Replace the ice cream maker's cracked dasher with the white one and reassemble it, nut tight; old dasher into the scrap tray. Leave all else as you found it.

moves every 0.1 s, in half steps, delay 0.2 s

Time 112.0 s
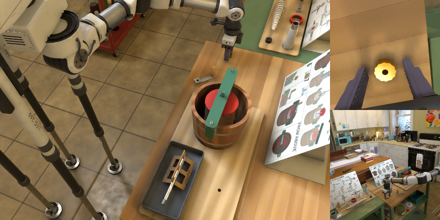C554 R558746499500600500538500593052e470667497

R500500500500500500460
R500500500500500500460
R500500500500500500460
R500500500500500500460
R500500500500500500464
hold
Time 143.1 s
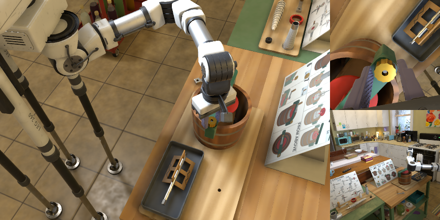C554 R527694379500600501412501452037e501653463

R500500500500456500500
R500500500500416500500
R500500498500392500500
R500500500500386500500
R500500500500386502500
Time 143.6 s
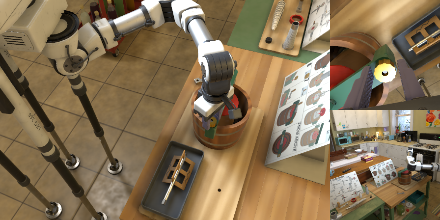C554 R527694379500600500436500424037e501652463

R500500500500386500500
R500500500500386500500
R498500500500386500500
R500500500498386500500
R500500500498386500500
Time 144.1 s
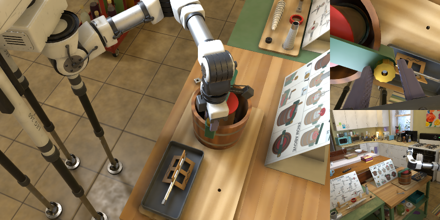C554 R527695379500600501528501404037e500647463

R500500500500386500500
R500500500500386500500
R500500500500388500500
R500500500498388502500
R500500500500386502500
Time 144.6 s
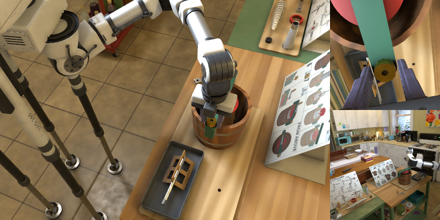C554 R527695378500600500596500471037e498641463

R500500500500386500500
R500500500500386500500
R500498500500386500500e492476499
R500498500500386500500
R500500500500394500500e500500500
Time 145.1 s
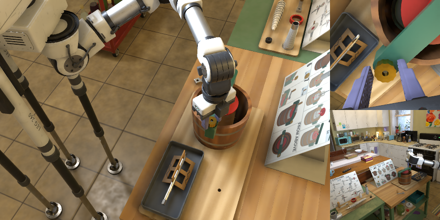C554 R527695378499600500578501563037e496634463

R500500500500430500500e505516503
R500500500500470500500
hold
R500500500500500500463
hold
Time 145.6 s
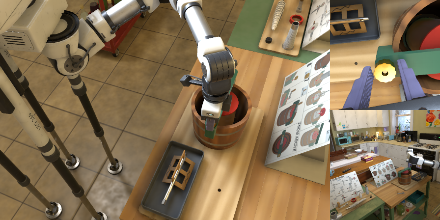C554 R527694379500600500527500596037e496634463

hold
hold
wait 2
R500500500500508500500
R500500500500544500500
R500500500500586500500
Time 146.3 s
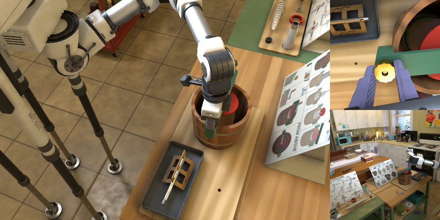C554 R527694379500600500527500596027e496634463

R500500500500610500500
R500500500500616500500
R500500500500616500500
R500500500500616500500
R500500498500616500500
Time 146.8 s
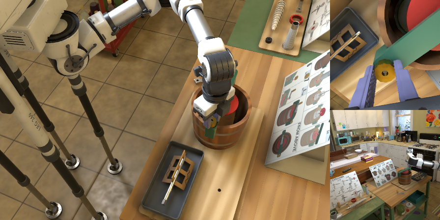C554 R527694379499600500582500557027e498639463

R500500498500616500500
R500500500498616500500
R500500500498616500500
R500500500500616500500
R500502498500616500500
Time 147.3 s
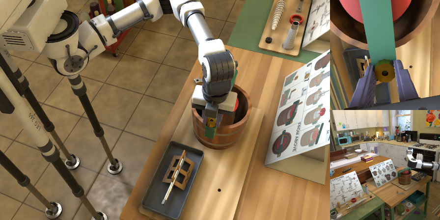C554 R527695379500600501592501462027e499645463

R500502498500616500500
R500502500500612500500
R500500500500598500500
R500500500500582500500e498496502
R500500500498572500500e496486503
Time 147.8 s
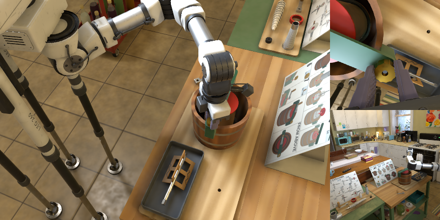C554 R527695379500600501518501402027e500650463

R500500500498572500500
R500500500500572500500
R500500500500568500500
R500500500500546500500
hold
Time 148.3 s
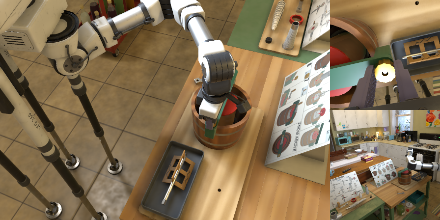C554 R527695379500600501455500411027e500649463

hold
hold
R500500500500506500523
hold
R500500500500504500500
hold
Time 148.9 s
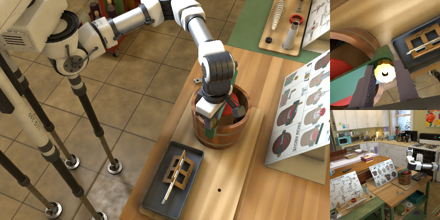C554 R527695378500600500439500421027e500650463

hold
hold
hold
hold
R498474502500498500500
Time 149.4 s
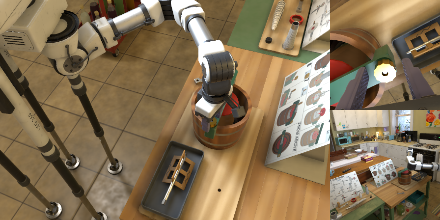C554 R527695378500600500438500422050e500650463

R499448508500492500500e492464503
R497438533500484500500e474438525
R496452561500478500500e458442550
R497476590500472500500e445468572
R495498604500470500500
R494516612500468500500
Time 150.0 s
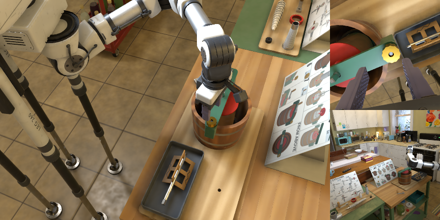C554 R527685385500600501446501416050e496641468

R494524610500468500500
R494530610500468500500
R496534608500468502497
R496538608500468502500
R495540606500468500500
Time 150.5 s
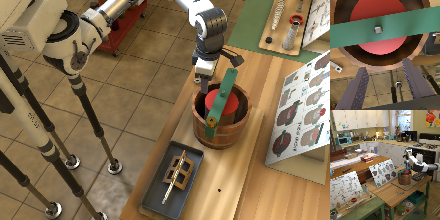C554 R525688411501600500470500405050e479643488

R493544605500468500500
R495548602502468500500
R496556596502468500500
R495562594500468500500
R494572588500468500500
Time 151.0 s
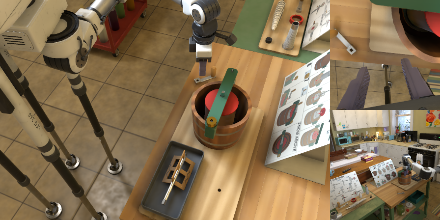C554 R524698438500600500498500400047e461650502

R497580580500468500500
R496590563502470500500
R498594549502470500500
R499584531502474500500
R499566516500480500500
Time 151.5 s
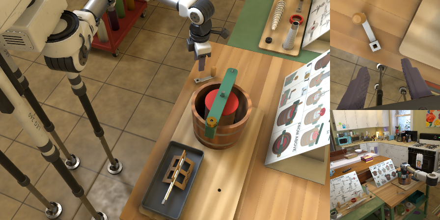C554 R523717459500600500525500403047e447660508

R499536506
hold
hold
hold
hold
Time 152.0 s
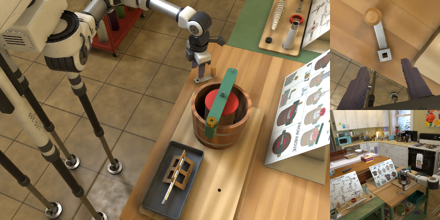C554 R522731463500600500538500408047e445666508

R502524500
R504548499500498500500
R502562500
R502556500
R500548502
R500538500e496526499
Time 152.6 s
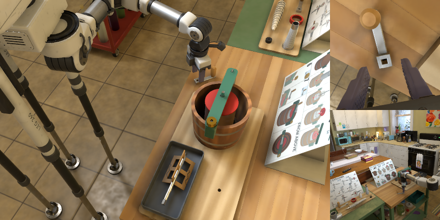C554 R523738463500600500539500408047e446670508

R500522500
R500508500
hold
R500500500500500500460
R500500500500500500460
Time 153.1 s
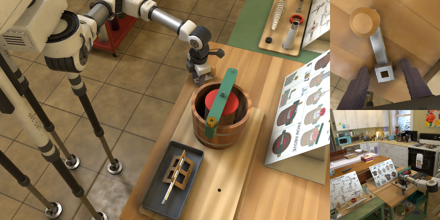C554 R523746463500600500539500408047e446674507

R500500500500500500460
hold
hold
R500500500500500500464
hold
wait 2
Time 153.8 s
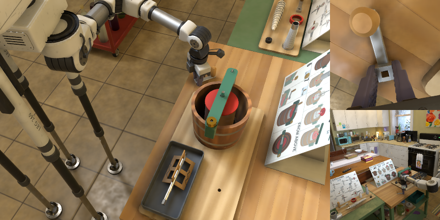C554 R523746463500600500539500408022e446674507

hold
R500472500500496500500
R500442498500490500500
R501408496500484498500
R501392492500478500500
R504382487500476500500
R505382479500476500500
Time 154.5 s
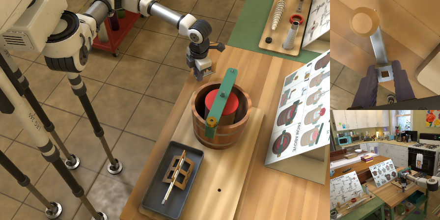C554 R523736462501600500545500411022e446669508

R507384470500476500500e523450492
R510388462500474500500
R512394451498474502500
R515400443498474502500
R518410428500476500500
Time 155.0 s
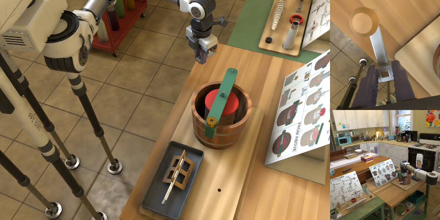C554 R524707457501600501563500422022e450655507

R520420416500476500500
R523434405500476500500
R526446398500474500500
R527456392500474500500
R528462390500476500500
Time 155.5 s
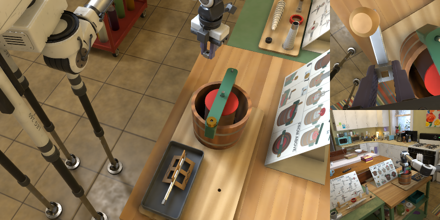C554 R529685438500600501578500438022e464641498

R528470390500476498500
R527480394498476498500
R521500417498480498500
R513516445500486500500
R506518475500492500500
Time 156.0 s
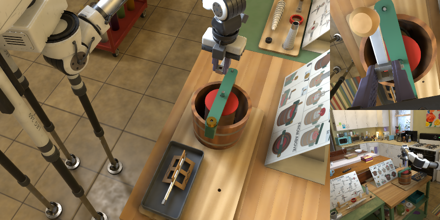C554 R536676411500600501590500456022e482632481

R503508491
hold
hold
R500500500
R500512500
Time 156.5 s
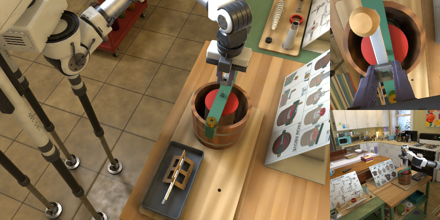C554 R538679404500600500593500463022e486632476

R500530502
R500544502
R500542502
R500534500
R500530500
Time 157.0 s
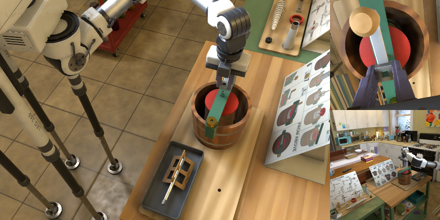C554 R538685404500600500593500462022e486634477

R500528500
R500528500
R500522500
hold
hold
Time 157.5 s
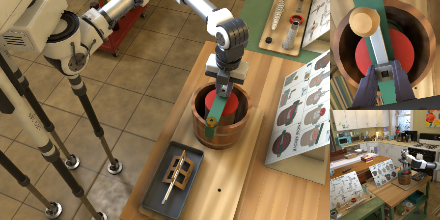C554 R538693404500600500593500462022e487638478

R500502500500502500524
hold
R500502500500500500500
hold
R500500500
hold
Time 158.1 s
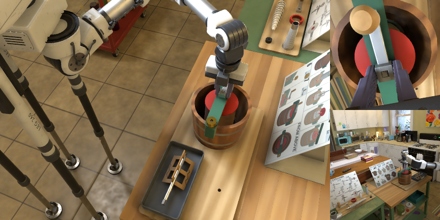C554 R538693404500600500592500462032e487638478

hold
hold
R500470500
R498438500500500500504
R492410503
R481402507500500500523
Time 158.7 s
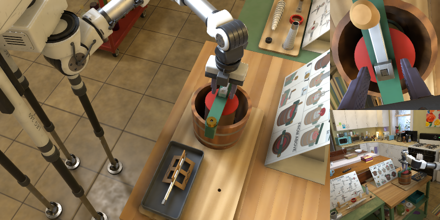C554 R538692404500600500593500462046e487638478

R455414520
R430434530500500502534
R426458531
R441474524
R466490514
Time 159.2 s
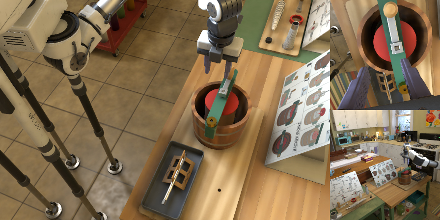C554 R530671407500600500592500462046e480628481

hold
hold
hold
hold
hold
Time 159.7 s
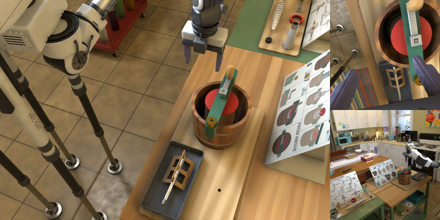C554 R521667411500600500592500462080e475626485

hold
hold
hold
hold
hold
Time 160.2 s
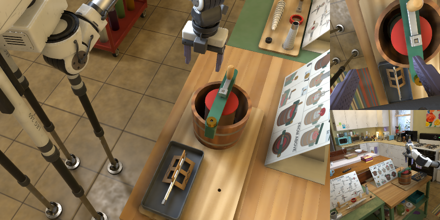C554 R522667411500600500592501462080e475627485

hold
hold
hold
hold
hold
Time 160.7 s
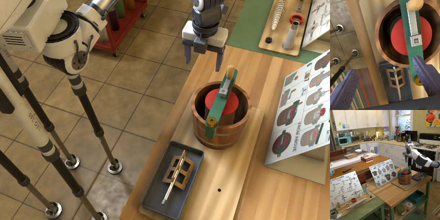C554 R522667411500600500592501462080e475627485

done
